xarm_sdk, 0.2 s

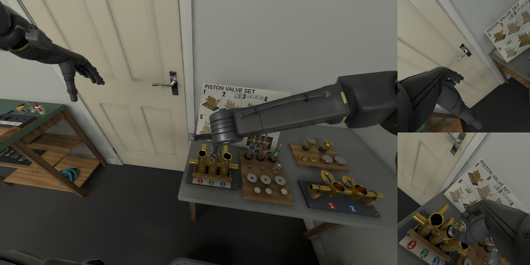R 472 5 177, -1 0 -100, 100 2 -1, 17, tips 13 24 104, 20 53 106, 5 53 105, -8 35 47, -18 34 43. L 445 369 386, 0 0 -100, -100 0 0, 81, tips 13 10 103, 18 -89 104, 3 -90 105, -11 -90 102, -24 -88 86. Base. Camera 135 15 560, 72 11 -68, 15 -99 0
right.set_servo_cartesian([472.3, 5.4, 176.6, -179.6, 0.1, 91.2])
right.set_gripper_position(180)
right.move_thumb(12.9, 23.6, 104.0)
right.move_index(20.3, 53.2, 105.5)
right.move_middle(5.2, 53.3, 105.2)
right.move_ring(-8.0, 35.1, 47.4)
right.move_little(-18.1, 34.2, 42.9)
left.set_servo_cartesian([445.4, 369.0, 385.6, 179.9, -0.1, -90.0])
left.set_gripper_position(850)
left.move_thumb(12.6, 10.4, 103.3)
left.move_index(17.7, -89.1, 104.2)
left.move_middle(3.4, -89.6, 105.2)
left.move_ring(-10.5, -90.1, 102.1)
left.move_little(-23.6, -87.9, 85.7)
base.move(0.0, 0.0, 0.0)

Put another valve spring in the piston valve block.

right.set_servo_cartesian([472.6, 5.3, 168.0, -179.7, 0.1, 91.2])
right.set_gripper_position(22)
right.move_thumb(13.9, 35.1, 101.1)
right.move_index(18.8, 48.1, 103.8)
right.move_middle(5.1, 47.6, 103.2)
right.move_ring(-8.2, 34.6, 47.8)
right.move_little(-17.5, 33.5, 43.5)
left.set_servo_cartesian([445.6, 368.7, 385.6, 179.9, 0.0, -90.0])
